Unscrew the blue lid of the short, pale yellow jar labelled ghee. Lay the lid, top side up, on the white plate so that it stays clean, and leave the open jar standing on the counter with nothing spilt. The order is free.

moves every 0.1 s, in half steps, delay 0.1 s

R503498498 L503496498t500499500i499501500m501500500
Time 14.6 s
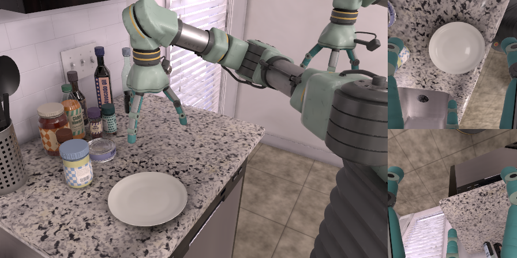C531 R593576450500600500401500485142t500418647i571541647m429541647e661534447 L476594416500600500599500515142t500582647i571459647m429459647e540559430

L499496498501502502500t500491500i492505500m508505500
L493496497501506502500t500488500i490506500m510506500
L480496494503512505500t500489500i490505500m510506500e486494497
L467494493506520506500t500492500i491505500m509505500e478486495
L454494491508528509500t500494500i490505500m510506500e469490492
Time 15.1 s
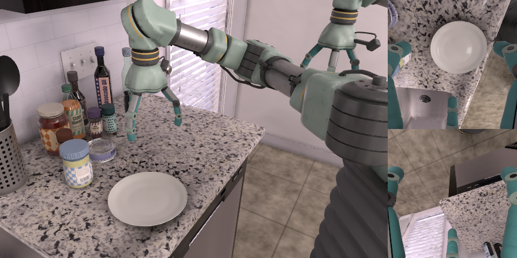C531 R593576450500600500401500485142t500418647i571541647m429541647e661534447 L473594416498600501599501510123t500569647i560465647m440465647e538557429

L446494490508534512500t500495500i490506500m510506500
L439494489509536513500t500495500i491505500m509505500
L437494491508536516500t500493500i496502500m504502500
L437496491508536516500t500492500i497502500m503501500
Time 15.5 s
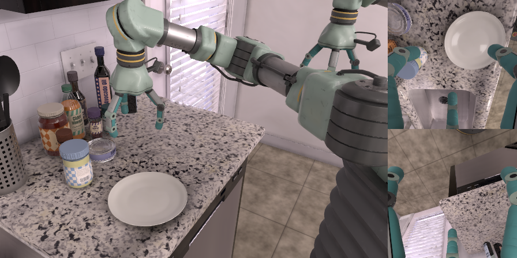C531 R593576450500600500401500485142t500418647i571541647m429541647e661534447 L462593415493599507599508489101t500562647i549472647m451472647e530557427

L438498492506536517500t500501500i496503500m504502500
L438502492506536517500t500491500i481511498m519511498
L438504492506536517500t500497500i500500499m500501500
L438508492505536518500t500491499i494503499m506504499
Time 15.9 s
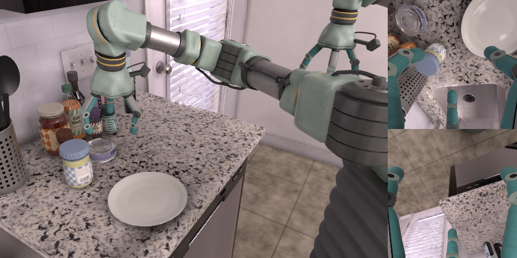C531 R593576450500600500401500485142t500418647i571541647m429541647e661534447 L450594414485598514592519467081t500555647i539478646m461477646e522559423

L439510494505536518500t500501499i509495500m491495500
L444516498503534519500t500502500
L450522499503532519500
L462524503502528518500
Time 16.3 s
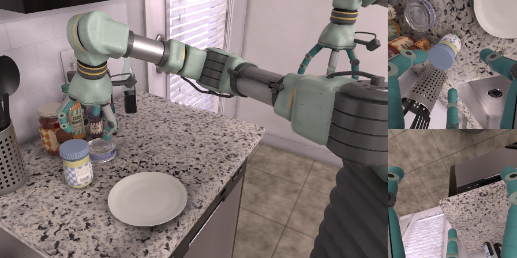C531 R593576450500600500401500485142t500418647i571541647m429541647e661534447 L438597414478595521580530448089t500554647i545474646m455474646e515564418

L473524503501524513500
L485518502502516511500
L494512502502510506500
L500506500500506504500
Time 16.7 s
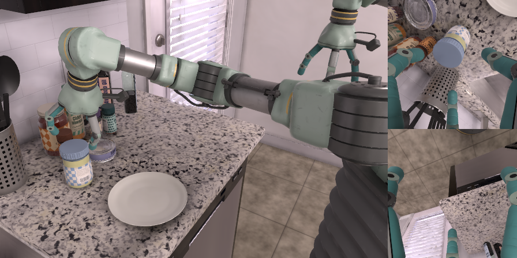C531 R593576450500600500401500485142t500418647i571541647m429541647e661534447 L432602415473593525569537437092t500555647i546473646m453473646e513569416

hold
hold
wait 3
L505494497
L507492496
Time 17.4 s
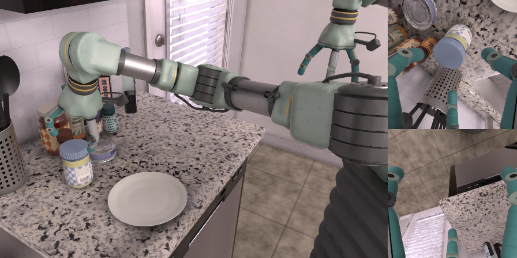C531 R593576450500600500401500485142t500418647i571541647m429541647e661534447 L432603415473593526567537436092t500555647i546473646m453473646e513570416

hold
hold
hold
L500508500t500499499i498501500m501501500
L495522503t500495500i494504500m506503500
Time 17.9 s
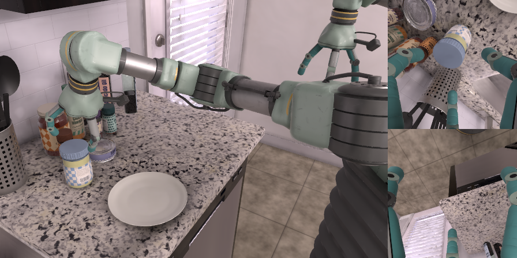C531 R593576450500600500401500485142t500418647i571541647m429541647e661534447 L433602415473593526567537436092t500555647i546473646m453473646e513570416

L488548508t500498500i499500500m501500500
L481570515
L479584518
L477586520
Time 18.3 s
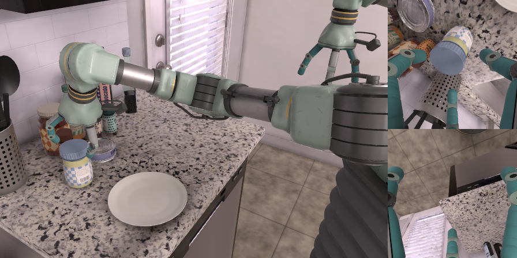C531 R593576450500600500401500485142t500418647i571541647m429541647e661534447 L430612417473593525567537436088t500552647i544474646m455474646e512579412

L481570515
L488550510
L494526506
L499512503
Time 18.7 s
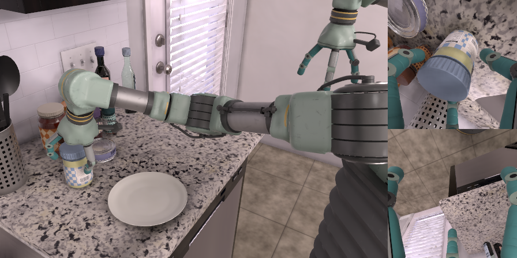C531 R592576450500600500401500485142t500418647i571541647m429541647e661534447 L426625420473593525567537436089t500552647i545474646m455474646e511585408

hold
hold
hold
Lt500495500i496503500m505503500
hold
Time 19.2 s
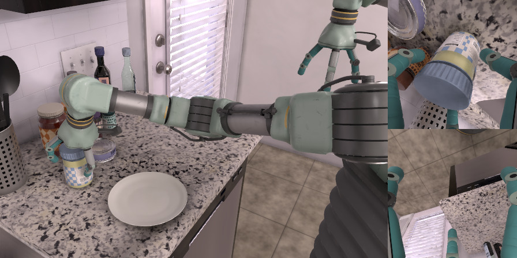C531 R593576450500600500401500485142t500418647i571541647m429541647e661534447 L426627421473593526567537436088t500552647i545474646m455474646e511586408

Li495503500
Lt500495500i496503500m504503500
Lt500495500i496502500m504503500
Lt500495500i496502500m504503500
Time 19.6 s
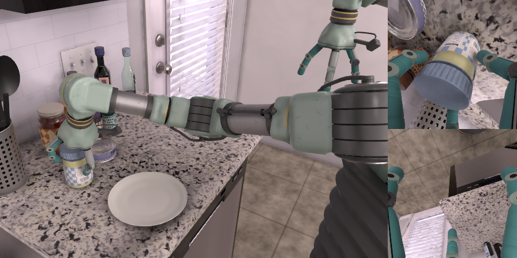C531 R593576450500600500401500485142t500418647i571541647m429541647e661534447 L426627421473593526567537436077t500547647i540477646m460477646e511586408

Lt500495500i496502500m504502500
Lt500498500i496502500m501500500
Lt500499500i500500501
Lt500494499i493504499m508505499
Lt500487497i485509496m516510496
Lt500483496i479512494m522513494
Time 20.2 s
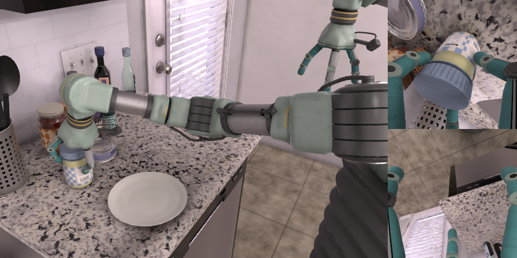C531 R593576450500600500401500485142t500418647i571541647m429541647e661534447 L426627421473593526567537436069t500542647i536479647m463479647e511586408

L503490498
L504482500m520512494
L511466502499500498500i481511494
L523450509498500497500
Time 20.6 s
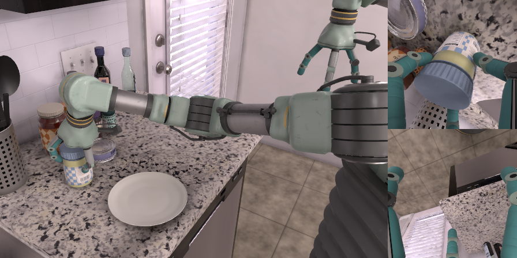C531 R592576450500600500401500485142t500418647i571541647m429541647e661534447 L426625421473593525567537436066t500541647i535480646m464480646e511585409

L529446512
L527456513499500498500
L520468506
L511480502499500498500
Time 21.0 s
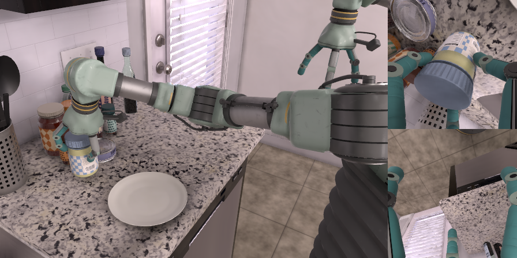C531 R593576450500600500401500485142t500418647i571541647m429541647e661534447 L430618424475594524568535436066t500541647i535480646m464480646e513580413

L506490498
hold
hold
hold
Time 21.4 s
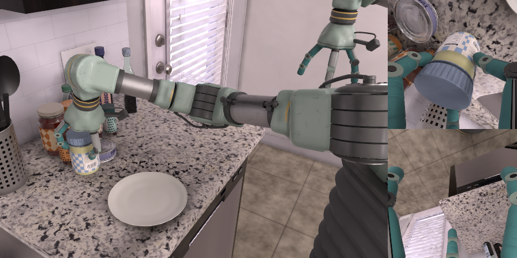C531 R592576450500600500401500485142t500418647i571541647m429541647e661534447 L430618424475594524568534435066t500541647i535480646m464480646e513580413

L512490500500504500500
L520488501500510500500
L538484507501518502500
L551480513501526502500
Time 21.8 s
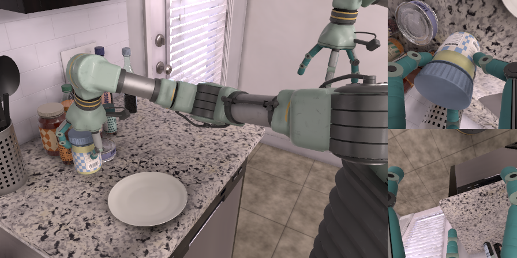C531 R593576450500600500401500485142t500418647i571541647m429541647e661534447 L433617425477594525565534432066t500541647i535480646m464480646e515579414

L566478522500536500500
L574478526500542500500
L578480533500544500500
L578482536500544500500
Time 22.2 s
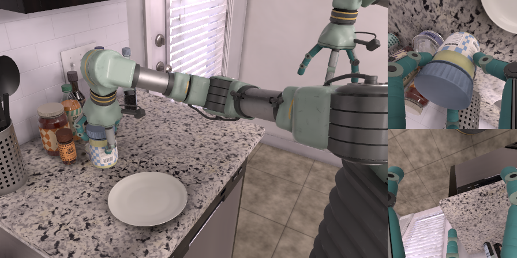C531 R593576450500600500401500485142t500418647i571541647m429541647e661534447 L446614430483594530546535418066t500541647i535480646m464480646e523576420

L574484538500544500500
L574486538500544500500
L574486541500544500500m521510494
L572486542500546500500
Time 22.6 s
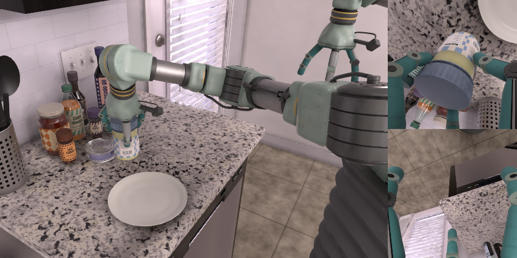C531 R593576450500600500401500485142t500418647i571541647m429541647e661534447 L458613437491594533524535409066t500541647i535480646m464480646e530572424

L571488545500546500500
L571490545500544500500
L572490546500544500500
L571492547499544498500
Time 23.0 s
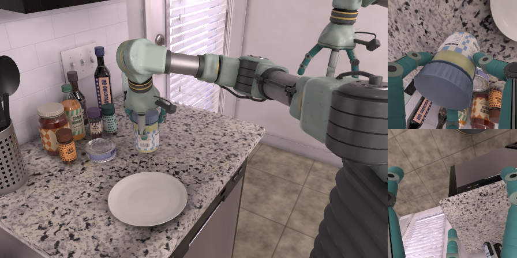C531 R593576450500600500401500485142t500418647i571541647m429541647e661534447 L473612446502594534494534406066t500541647i536480646m464480646e541566429

L569492548500544500500
L568494547500544500500
L569494548500544500500
L569496548500544500500
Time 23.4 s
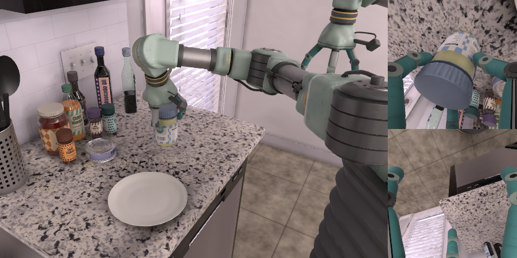C531 R593576450500600500401500485142t500418647i571541647m429541647e661534447 L485612456512594532467534412066t500541647i536480646m464480646e549562431

L568498551500544500500
Rt500504500i497498500m503498500 L568498551502544499500
R499500498501498502500t500512500i490494500m510494500 L568500551502544499500
R496504500502494503500i490494500m510494500 L567500552502544499500
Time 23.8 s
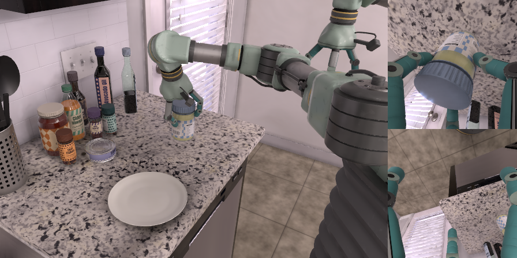C531 R592576450500600500401500485138t500423647i567538647m433538647e661534447 L498613466521594527444534425066t500541647i536480646m464480646e554560432

R487510506503486508500t500510499i491495499m509495499 L567504552500544500500
R480516510505478511500t500506499i491495499m509495499 L567508552500544500500
R475520513507474515500t500505500i490495500m510495500 L566514551501544502500
R472524516508470516500t500505500i490494500m510494500 L562520548501544502500
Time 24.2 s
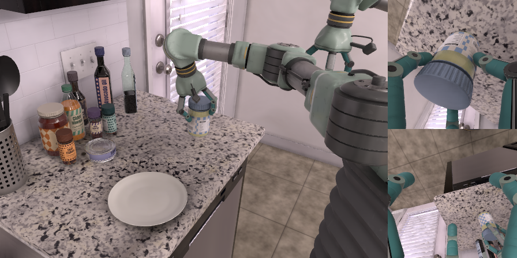C531 R589579452495600502403496475114t500434646i556532646m444532646e660536448 L509615475527594521427534441066t500541647i536480646m464480646e557560432

R469528518508468516500t500506500i495497500m505497500 L553528542502542499500
R467528519509468518500t500508500i496497500m504497500 L543534534502538499500
R466528517511468517500i499500500m501500500 L527536520502526499500
R468528516512468516500t500504501i488493500m512493500 L515530509
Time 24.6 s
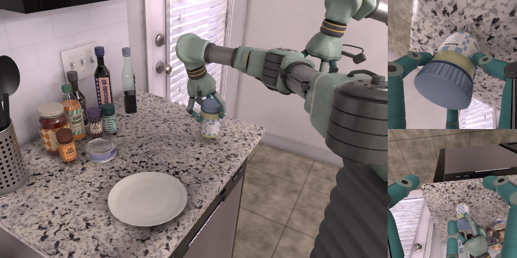C531 R583584456484599505411488456098t500441646i548528647m452528647e660542448 L518622483532594514414535462066t500541647i536480646m464480646e557563432

R468528516512468516500t500499500i499499500m501499500 L504518500501504502500
R468528516514468517500t500502500i496498500m504498500 L505508497t500488497i485507496m515508496
R469528518515468516500i505503500m495503500 L504502495t500496499i495503499m505503499
R470528517517470515500t500503500i503502500m497502500 Lt500501500i501500500m499500500
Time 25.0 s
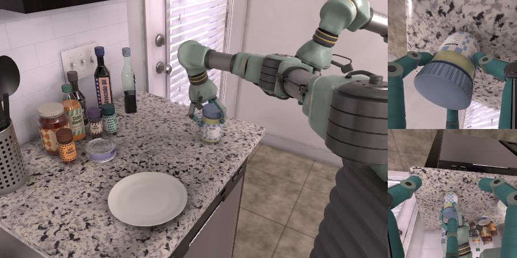C531 R575591460471595509426484435089t500444647i544526647m456526647e660551449 L519626484532594513413534466067t500542647i536480646m463480646e556567431

R470530517517470515500 L502496496t500502500i502499500m498499500
R469530518517470515500 Lt500503500i503498500m498498500
R469530518519470514500 Lt500503500i503498500m497497500
R467530519519472514500 Lt500509500i508495500m493495500
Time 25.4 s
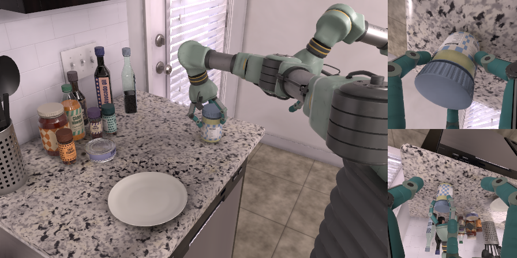C531 R568597464461591512441485420092t500446647i547527647m453527647e660558448 L519627484532594513413534466074t500545647i539478646m461478646e555567431

R468530516520472513500 L504490495499502503500
R469532515520472513500 L504484495499504506500t500505500
R469530515521472515500 L502472496499510513500
R469532515523472514500 L500462496499516517500
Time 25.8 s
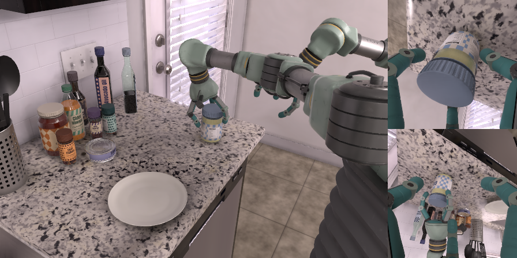C531 R561603468451586515458492410092t500446647i547527647m453527647e659565447 L519625483529595511411531468088t500552647i545474646m455474646e557565431

R469532515523472514500 L502452496498526523500
R469532515524474511500 L505446497499534524500
R469534515524474511500 L506444498497538525500
R469534515525476513500 L506446498497538525500i499500500m501500500
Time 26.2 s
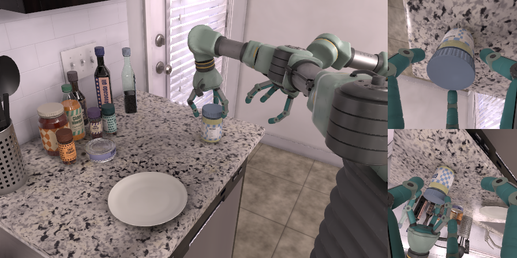C531 R555609471442579518475504403092t500446647i547527647m453527647e657572446 L519616483516598506402517486088t500552647i545474646m455474646e563560432

R471536514527476513500 L507450500496538524500t500495500i494503500m506503500
R470534512527476513500 L509458499495540522500t500498500i498501500m501501500
R472534511526476512500 L509468499495542518500t500494500i493504500m507504500
R470534509526478512500 L508478497496544512500t500501500i501499500m498499500
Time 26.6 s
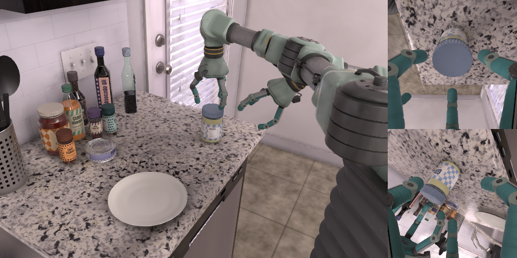C531 R549616474433571521490519402092t500446647i547527647m453527647e656580443 L520608484503600501401503511081t500549647i542476646m458476646e568556432

R473536510528480511500 L503488498498556508500
R475532509525482510500 L501494497499572503500e494480502
R480526506521486508500 L502496496500594500500i502499500
R485522502518488505500 L503496498500612500500
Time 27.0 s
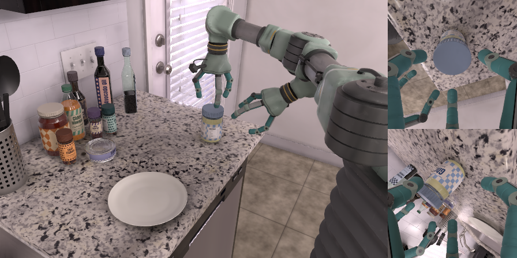C531 R543622476426563523500534406092t500446647i547527647m453527647e654587440 L520608484500600500415500553084t500550647i543475646m456475646e569552433

R491512501512492504500 L503496498500624500500
R494508499508496505500 L502496496500626500500
R499502498504498502500 L502496496500626500500
L502496496500626500500
